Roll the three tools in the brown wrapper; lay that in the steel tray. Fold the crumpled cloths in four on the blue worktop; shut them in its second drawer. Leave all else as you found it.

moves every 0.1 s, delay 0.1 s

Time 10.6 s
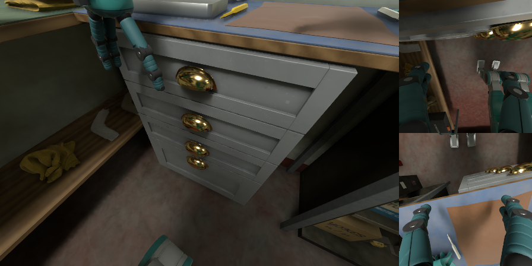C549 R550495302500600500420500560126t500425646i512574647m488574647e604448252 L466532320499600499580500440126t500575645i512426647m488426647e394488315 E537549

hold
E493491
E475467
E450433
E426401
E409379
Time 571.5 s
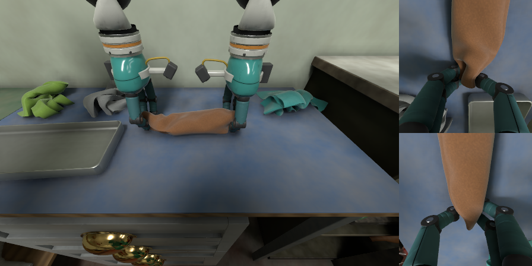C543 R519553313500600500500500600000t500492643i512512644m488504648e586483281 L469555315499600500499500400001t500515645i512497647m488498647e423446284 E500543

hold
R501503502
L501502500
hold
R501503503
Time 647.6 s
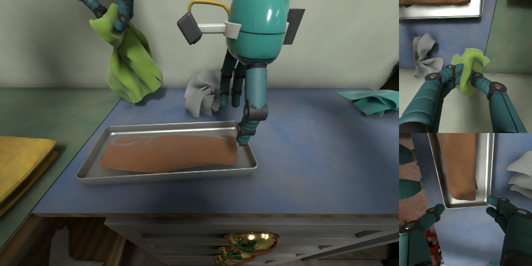C543 R516534296500600500497500600079t500451646i512548647m488547647e589473281 L461506332500599516400500501000t500509647i512491648m488492647e408430273 E500543

L507470493504500500500e499482490
L507471493504500500500
L507469494505500500500
L507470494504500500500
L507470494504500500500
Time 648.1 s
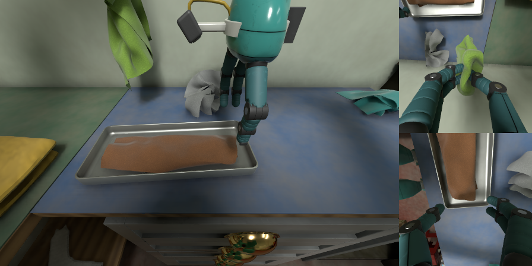C543 R516533296500600500497500600079t500451646i512548647m488547647e589472281 L465487328500596526400500501000t500509647i512491648m488492647e407419266 E500543

L507470493505500500500
L506471493505500500500e502485490
L505477495503500500500
L504484497502500500500
L502492499
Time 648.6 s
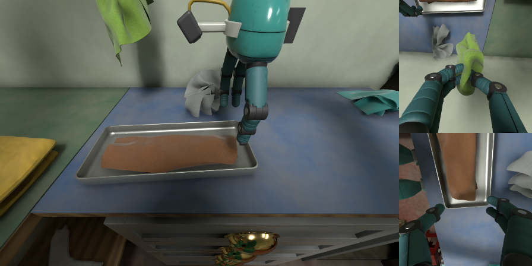C543 R516533296500600500497500600079t500451646i512548647m488547647e589472281 L468473326500594533400500501000t500509647i512491648m488492647e407413262 E500543

hold
hold
hold
hold
hold
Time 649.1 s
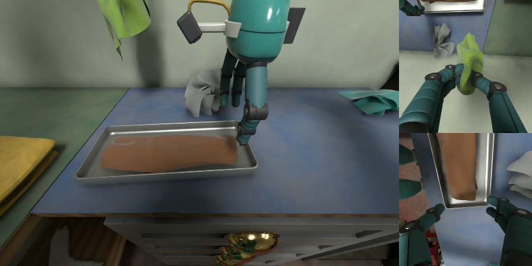C543 R516533296500600500497500600079t500451646i512548647m488547647e589472281 L468471325500594534400500501000t500509647i512491648m488492647e407413262 E500543

E503490
E511465
E522431
E531402
E535387
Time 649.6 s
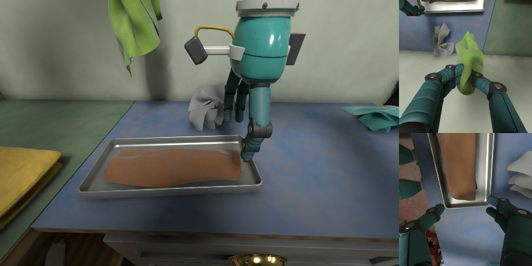C538 R516533295500600500499500600079t500451646i512548647m488547647e588472278 L469471325501594534400500503000t500509647i512491648m488492647e407413263 E502536

E533393
E525417
hold
hold
hold
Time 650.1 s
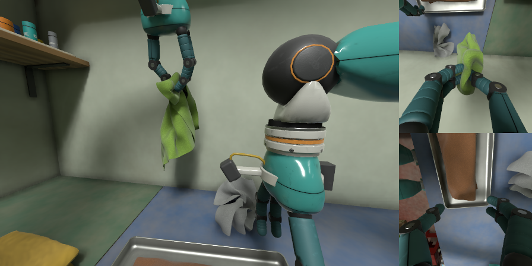C509 R529548290500600500515500599079t500451646i512548647m488547647e598487261 L488486327507594533402500519000t500509647i512491648m488492647e416427276 E511507

hold
hold
hold
hold
hold
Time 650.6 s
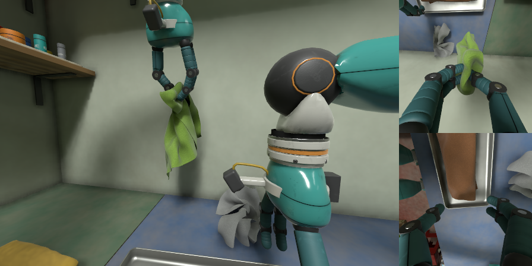C506 R528548292500600500517500599079t500451646i512548647m488547647e597487263 L488486331507594533402500520000t500509647i512491648m488492647e415427280 E511506

hold
hold
hold
hold
hold
hold
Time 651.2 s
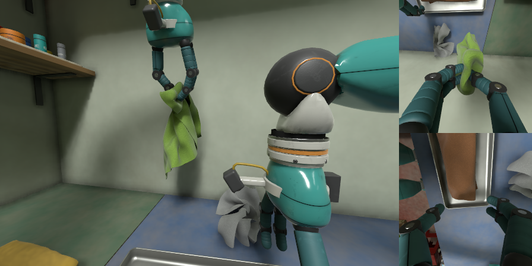C506 R528548292500600500517500599079t500451646i512548647m488547647e597487263 L488486331507594533402500520000t500509647i512491648m488492647e415427280 E511506

hold
hold
hold
B497496500
B491490500
B484482500
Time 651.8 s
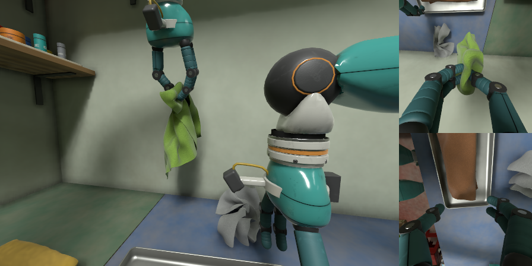C506 R529548291500600500517500599079t500451646i512548647m488547647e598487262 L488486330507594533402500520000t500509647i512491648m488492647e417427278 E511506

B477476500
B473471500
B471468500
B471467500
B472469500
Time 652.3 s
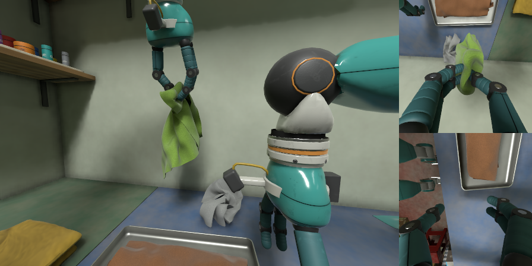C507 R530550289500600500516500599079t500451646i512548647m488547647e598489262 L490488327507594533402500520000t500509647i512491648m488492647e416429278 E511506

B475473500
B480479500
B486486500
B494493500
B499497500
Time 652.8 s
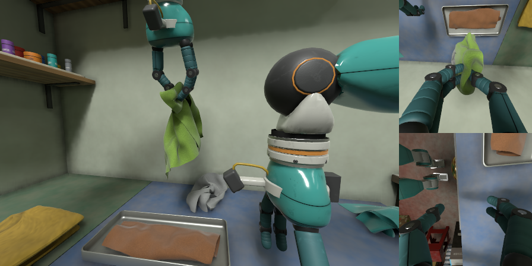C505 R527545290500600500517500598079t500451646i512548647m488547647e596484261 L487483329507594533402500521000t500509647i512491648m488492647e414424280 E511506

B501497500
B500494500
B500489500
L502499498 B500485500
B500482500
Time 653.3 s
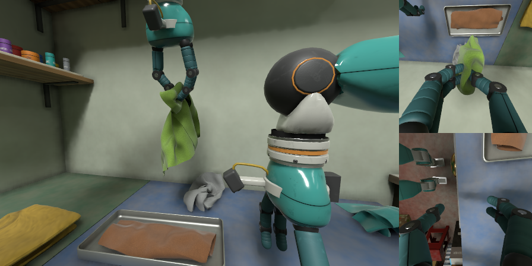C506 R530548291500600500517500599079t500451646i512548647m488547647e599487262 L489486329507594533402500521000t500509647i512491648m488492647e417427279 E511506

B499479500
B500476500
B500474500
B500472500
B500469500
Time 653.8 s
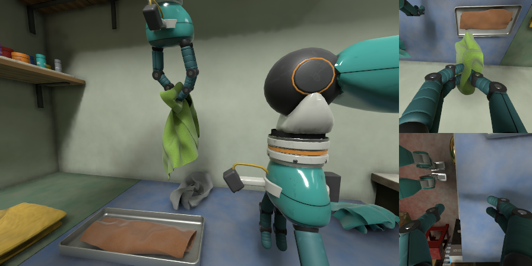C505 R526551289500600500518500598079t500451646i512548647m488547647e595490259 L486489328507594533402500522000t500509647i512491648m488492647e413430278 E511506

B500467500
B500465500
B500464499
B500463499
B500462500
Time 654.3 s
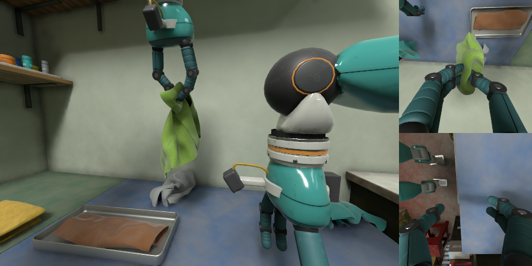C506 R527549288500600500517500599079t500451646i512548647m488547647e594489259 L486488326507594533402500520000t500509647i512491648m488492647e412429276 E511506

B500461500
B500460500
B500460499
B500461500
B500462500
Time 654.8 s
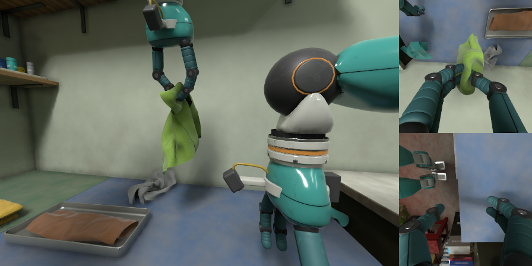C506 R530544292500600500515500599079t500451646i512548647m488547647e597483264 L489482329506594533402500519000t500509647i512491648m488492647e415423278 E511506

B500463500
B500464499
B500466499
B500467500
B500469500
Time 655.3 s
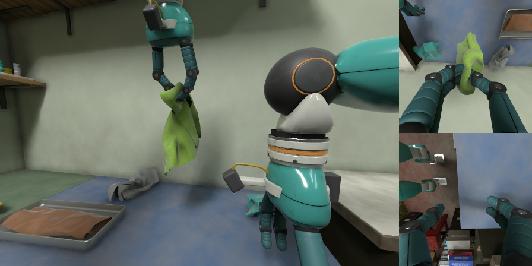C506 R536547291500600500515500599079t500451646i512548647m488547647e603487263 L495486328506594533402500519000t500509647i512491648m488492647e422427277 E511506

B500472500
B500475500
B500477500
B500480500
B500483500
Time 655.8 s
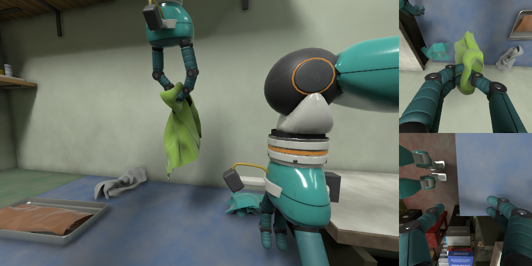C506 R526550292500600500516500599079t500451646i512548647m488547647e595489263 L485488330507594533402500520000t500509647i512491648m488492647e413429279 E511506

B500486500
B500489500
B500493500
hold
hold
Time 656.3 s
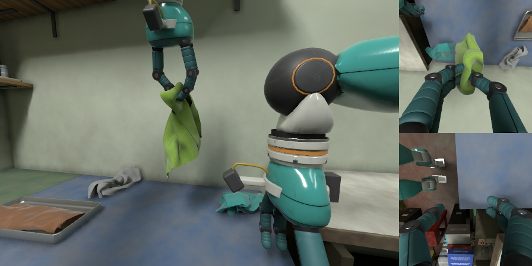C506 R529549289500600500517500599079t500451646i512548647m488547647e597488260 L489487328507594533402500520000t500509647i512491648m488492647e416429277 E511506

hold
hold
hold
hold
hold
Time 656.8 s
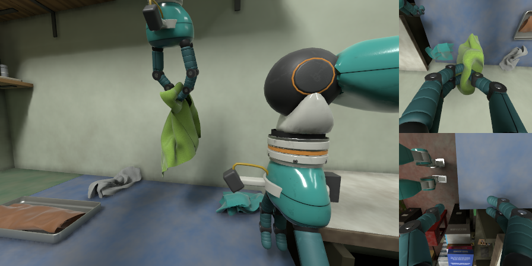C506 R530554294500600500516500599079t500451646i512548647m488547647e598493265 L489492332507594533402500520000t500509647i512491648m488492647e417433281 E511506

hold
hold
hold
E503500
E513500
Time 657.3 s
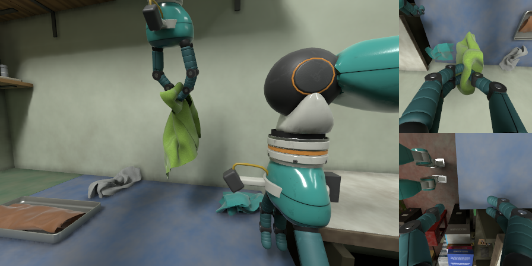C506 R529549289500600500517500599079t500451646i512548647m488547647e597488260 L488488328507594533402500520000t500509647i512491648m488492647e416429277 E512506

E523500
E525500
hold
hold
hold
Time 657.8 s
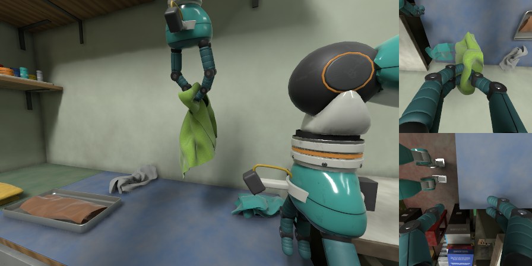C506 R535554291500600500525500597079t500451646i512548647m488547647e601493256 L498492332510594532404500529000t500509647i512491648m488492647e422433288 E517506

hold
hold
hold
hold
hold
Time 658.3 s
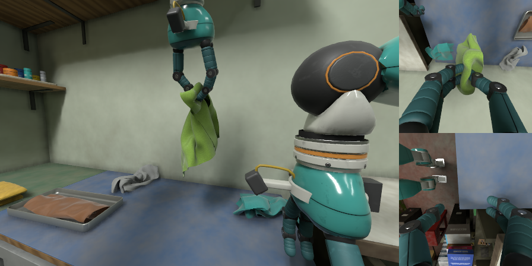C506 R536554291500600500526500597079t500451646i512548647m488547647e601493255 L499492332510594532404500530000t500509647i512491648m488492647e422433289 E517506

hold
hold
hold
hold
hold
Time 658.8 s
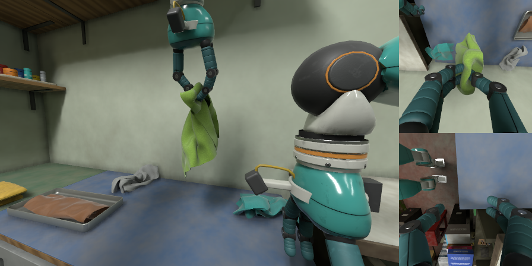C506 R536554291500600500526500597079t500451646i512548647m488547647e601493255 L499492332510594532404500530000t500509647i512491648m488492647e422433289 E517506

hold
hold
hold
hold
hold
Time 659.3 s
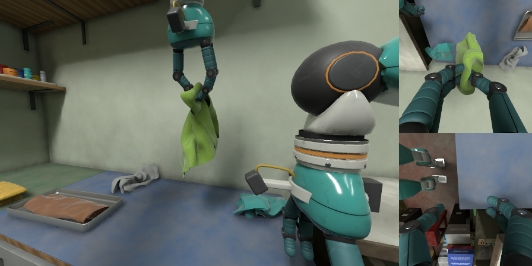C506 R536554291500600500526500597079t500451646i512548647m488547647e601493255 L499492332510594532404500530000t500509647i512491648m488492647e422433289 E517506

hold
hold
hold
hold
hold
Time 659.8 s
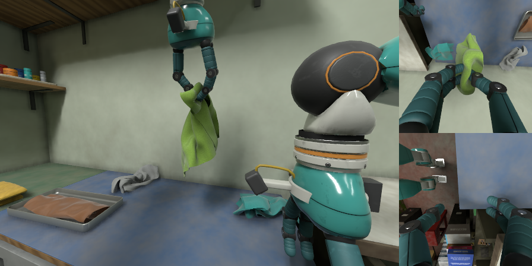C506 R536554291500600500526500597079t500451646i512548647m488547647e601493255 L499492332510594532404500530000t500509647i512491648m488492647e422433289 E517506

hold
hold
hold
hold
hold
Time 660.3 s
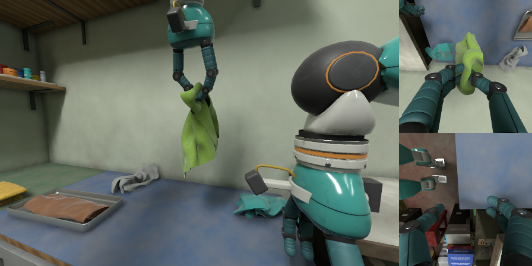C506 R536554291500600500526500597079t500451646i512548647m488547647e601493255 L499492332510594532404500530000t500509647i512491648m488492647e422433289 E517506

hold
hold
hold
hold
hold
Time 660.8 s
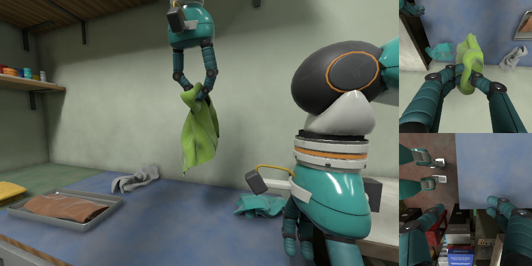C506 R536554291500600500526500597079t500451646i512548647m488547647e601493255 L499492332510594532404500530000t500509647i512491648m488492647e422433289 E517506

hold
hold
hold
hold
hold
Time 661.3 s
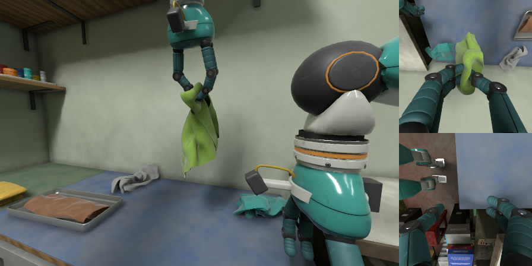C506 R536554291500600500526500597079t500451646i512548647m488547647e601493255 L499492332510594532404500530000t500509647i512491648m488492647e422433289 E517506

hold
hold
hold
hold
hold
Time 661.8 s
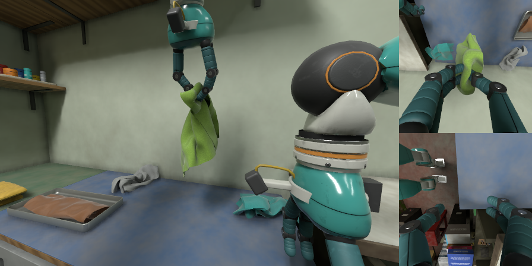C506 R536554291500600500526500597079t500451646i512548647m488547647e601493255 L499492332510594532404500530000t500509647i512491648m488492647e422433289 E517506

hold
hold
hold
hold
hold
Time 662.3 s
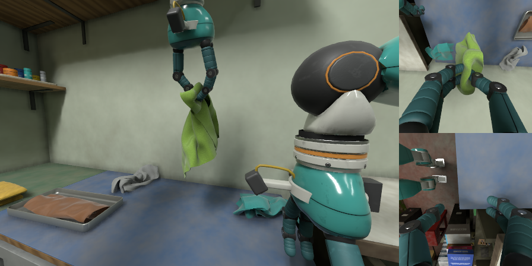C506 R536554291500600500526500597079t500451646i512548647m488547647e601493255 L499492332510594532404500530000t500509647i512491648m488492647e422433289 E517506

hold
hold
hold
hold
hold
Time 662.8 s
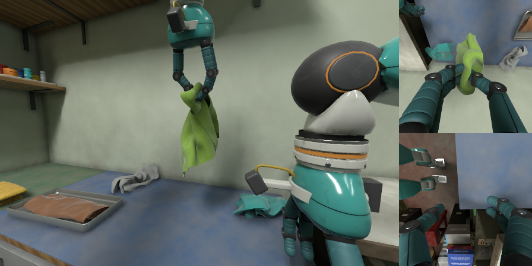C506 R536554291500600500526500597079t500451646i512548647m488547647e601493255 L499492332510594532404500530000t500509647i512491648m488492647e422433289 E517506

hold
hold
hold
hold
hold
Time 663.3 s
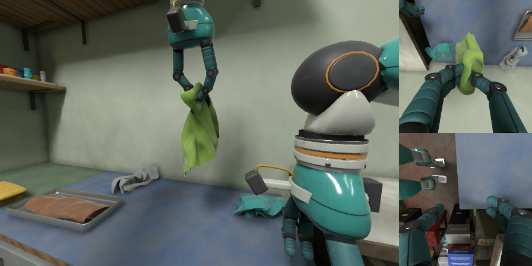C506 R536554291500600500526500597079t500451646i512548647m488547647e601493255 L499492332510594532404500530000t500509647i512491648m488492647e422433289 E517506

hold
hold
hold
hold
hold
